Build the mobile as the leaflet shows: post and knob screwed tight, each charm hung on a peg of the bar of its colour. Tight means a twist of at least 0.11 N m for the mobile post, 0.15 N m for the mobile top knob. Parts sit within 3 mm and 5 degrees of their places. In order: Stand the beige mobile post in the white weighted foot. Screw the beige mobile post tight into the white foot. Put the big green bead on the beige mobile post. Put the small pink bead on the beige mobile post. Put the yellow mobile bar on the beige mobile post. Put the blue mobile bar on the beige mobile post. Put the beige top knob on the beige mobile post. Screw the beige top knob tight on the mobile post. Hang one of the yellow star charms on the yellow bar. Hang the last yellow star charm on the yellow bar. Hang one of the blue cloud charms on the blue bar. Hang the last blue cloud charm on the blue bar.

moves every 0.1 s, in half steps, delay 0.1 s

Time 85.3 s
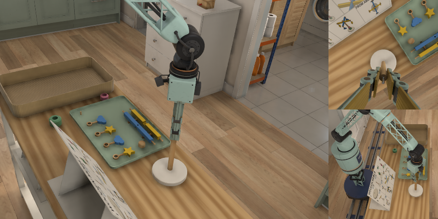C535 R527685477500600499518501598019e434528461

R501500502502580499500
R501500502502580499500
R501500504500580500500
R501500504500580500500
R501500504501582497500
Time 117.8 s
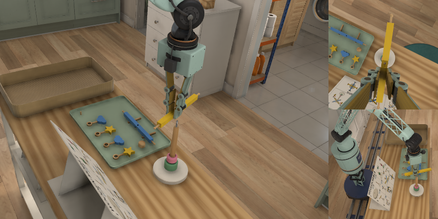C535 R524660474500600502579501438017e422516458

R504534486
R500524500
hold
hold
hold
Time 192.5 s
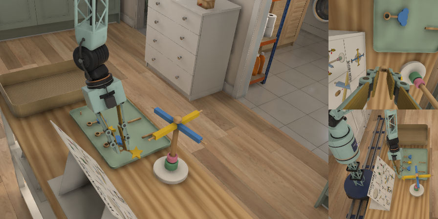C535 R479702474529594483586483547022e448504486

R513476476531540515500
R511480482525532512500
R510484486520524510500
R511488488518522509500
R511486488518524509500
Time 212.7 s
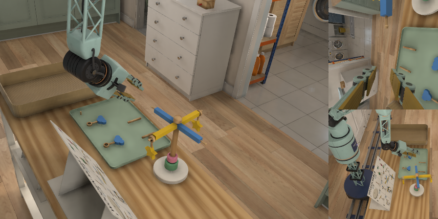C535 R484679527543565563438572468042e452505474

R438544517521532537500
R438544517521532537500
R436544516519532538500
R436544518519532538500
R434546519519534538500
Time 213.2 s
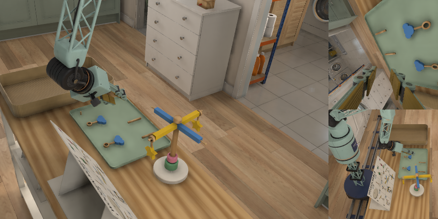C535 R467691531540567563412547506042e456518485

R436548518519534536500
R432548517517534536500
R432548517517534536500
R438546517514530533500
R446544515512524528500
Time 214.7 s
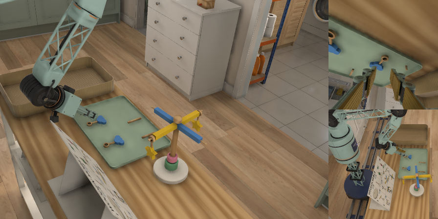C535 R438718539536571561414500550042e459555514

R503548501
R499532498
R499516498
R500508500
hold
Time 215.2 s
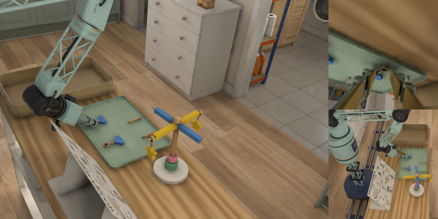C535 R438728539536571561414500550042e461566515

R500500500500500500473
hold
hold
hold
hold
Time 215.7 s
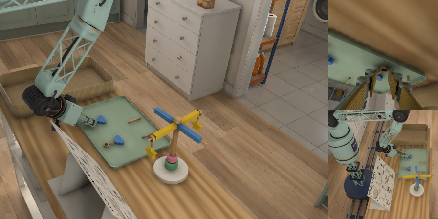C535 R438728539536571561414500550024e461567515

hold
hold
hold
R502468495
R509438488
R517428477497500503500
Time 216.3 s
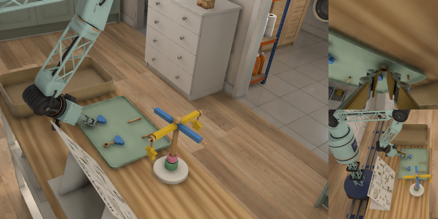C535 R438726539536570561414500551022e461564514

R527434467493502505500
R533436461489506506500
R534436458484510508500
R536438458479512507500
R537436455477516508500
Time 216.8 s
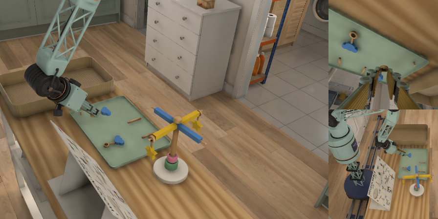C535 R445707530536576555416501554022e457534502

R539432453477518508500
R540432450478520510500
R544428449480524509500
R545424446482526510500
R548418443482530510500
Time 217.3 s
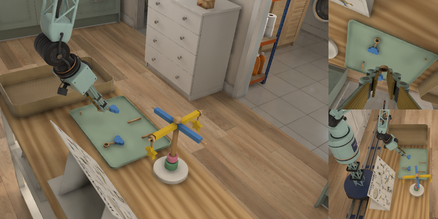C535 R456688517536586536426504567022e441499493

R550414438485534512500
R556414436488538513500
R562418434491542516500
R567426432493544517500
R574434428496546518500
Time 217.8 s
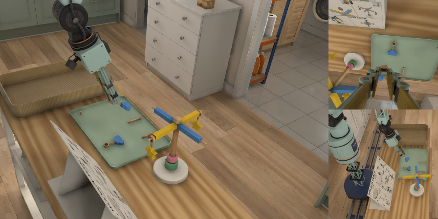C535 R470666499532593516450503587022e421471478

R578446426500546519500
R583454427505546521500
R587468417510548522500
R591476422512546523500
R593488427513544525500
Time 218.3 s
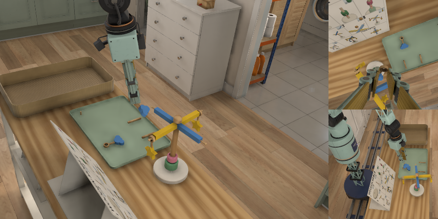C535 R489652482518598507488495599022e419466462

R593494427516544526500
R595500427519542525500
R598504428523540524500
R598506428527536522500
R596508430531532521500
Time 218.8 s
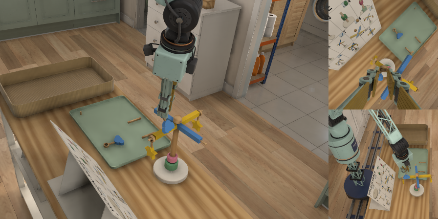C535 R514649462496598518532484593022e439483442

R591512439530528519500
R583518448529524517500
R578522456528520514500
R569530467527514510500
R561536481524510509500
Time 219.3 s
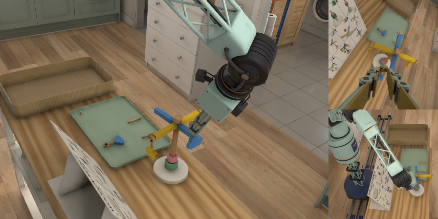C535 R541651444482587546561474575022e459513420

R557540488522508507500
R547544496522506507500
R535550509522502507500
R529554517522500507500
R526556521519500506500
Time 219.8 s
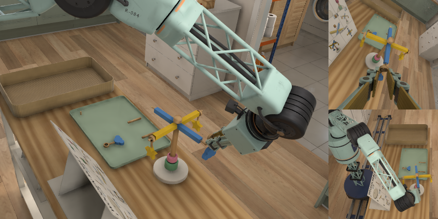C535 R555661441476575561567467567022e471546410

R521558524517500505500
R514562529514500504500
R502552529509500501500
R490538525
R490518514
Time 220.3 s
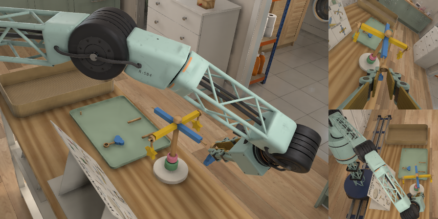C535 R559676447470566569567463564022e477575410

hold
R500500500498500501504
hold
hold
hold
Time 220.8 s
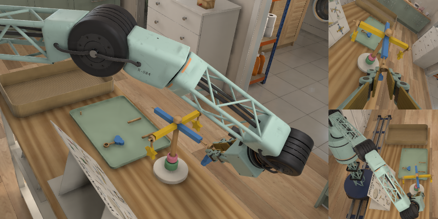C535 R558678449471566570568462563022e477573410

R493500505502498499500
R484500510501498497500
R481500513
R482498515
R483500517
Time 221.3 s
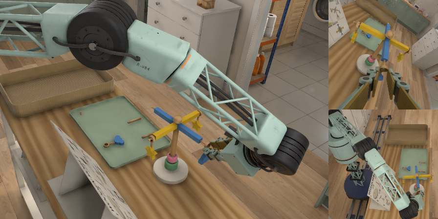C535 R555678451472565570567461563022e476568411

R484500516
R491502510
R498506505
hold
hold
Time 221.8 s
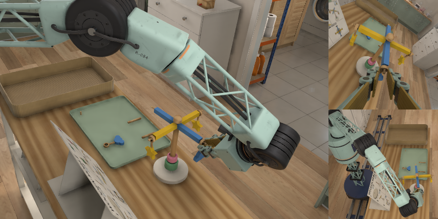C535 R552678454471566570567461564022e476563413

hold
R500500500500500500518
hold
hold
hold
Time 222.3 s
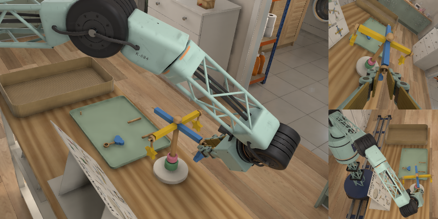C535 R552679454471566570567462564027e476564413

hold
hold
hold
hold
hold
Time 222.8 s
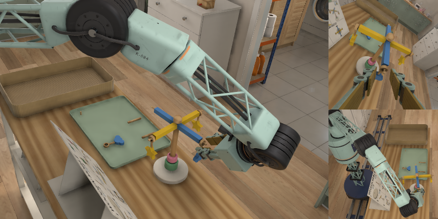C535 R552679454471566570567462564041e476564413

R493470486
R484440474500500500505
R468442481493504498500
R455468503487508498500
R446478515485510499497
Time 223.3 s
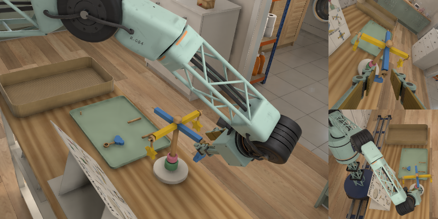C535 R548670450473567569568462563045e473551411

R445476513480508496500
R443478513475508494500
R441480519472508493500
R437482520471506491500
R435482520468504488500
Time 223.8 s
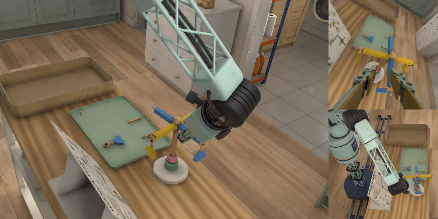C535 R533665455485579560573468561042e461517418

R430484524468502486500
R422488531464500483500
R416498538460498478500
R410508546458494477500
R410518551457490475500
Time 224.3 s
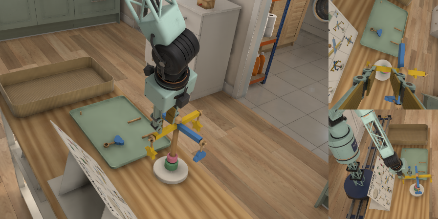C535 R512662462503593535570473566042e442487435

R417532554459484474500
R422542557462482475500
R429554559465478474500
R433566562467476473500
R430582554469472473500
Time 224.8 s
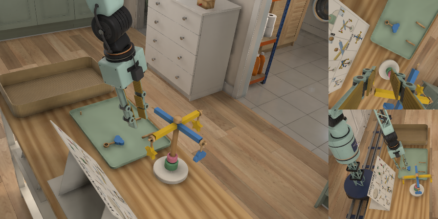C535 R491670476526596504554482582042e431477465

R444578551471472472500
R451572555476472472500
R455570554478472474500
R458566549483472476500
R461560545488474477500
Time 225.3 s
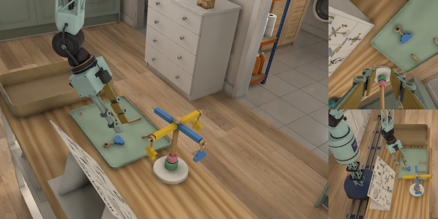C535 R476690491551586493526493596042e439500500

R464556542488476479500
R466556542490476478500
R465558540493476479500
R467558539497482484500
R472558535
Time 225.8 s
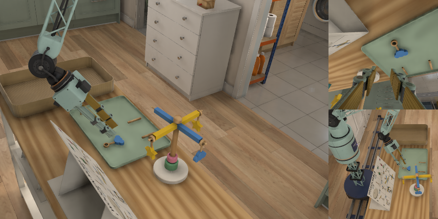C535 R465705502568574499502500600042e443533527

R479554524
R488546513
R495532504
R498514501
hold
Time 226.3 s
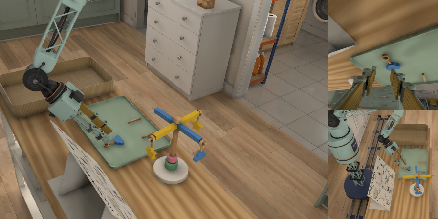C535 R461718507571571501499500600042e442552539

R500500500500500500500
hold
hold
R500524500
R499548503
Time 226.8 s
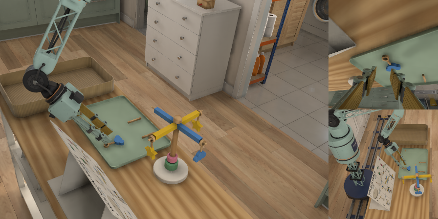C535 R460718507571571501499500600042e442553539

R499548503
R498532501
R499516498
R500508500
hold
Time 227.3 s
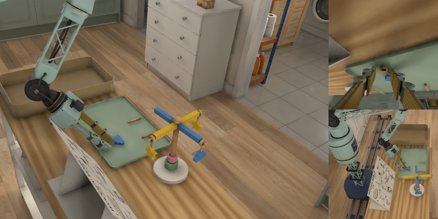C535 R460728508571571501499500600042e444564541

hold
R500500500500500500473
hold
hold
hold
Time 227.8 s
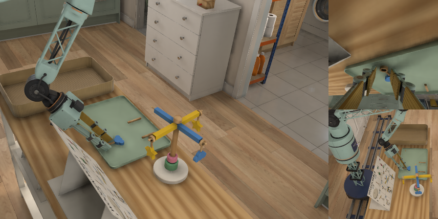C535 R460728508571571501499500600041e444564541

hold
hold
hold
hold
R504470501
R506440500
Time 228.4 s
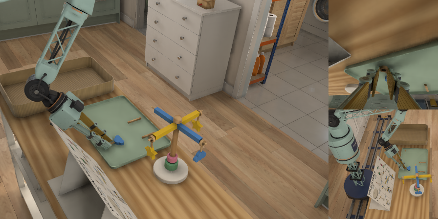C535 R460728508571571501499500600023e444564541

R513436500492494501500
R520452504480486498500
R523462505471478497500
R518464504463472496500
R518466504460468495500
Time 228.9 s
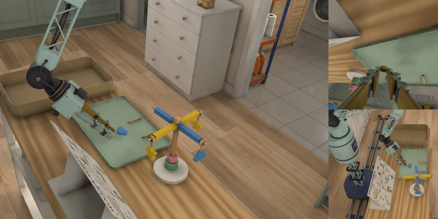C535 R464714508571570499488513598023e441546537

R520468504458468496500
R522466503459470497500
R520466504459470497500
R523466505457470498500
R523466505457472498500
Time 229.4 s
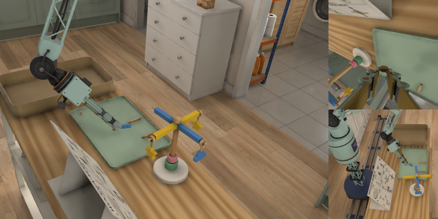C535 R470705509574567495460549577023e437536537

R523466505457472498500
R525464504458472500500
R525466504458472500500
R525466504458472500500
R525466504456472502500
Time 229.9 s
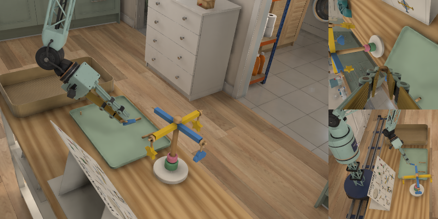C535 R476695510576564489443574537023e433526536

R525466504456472502500
R525466506456474502500
R525466506457474504500
R527466505457474504500
R527464505457472504500
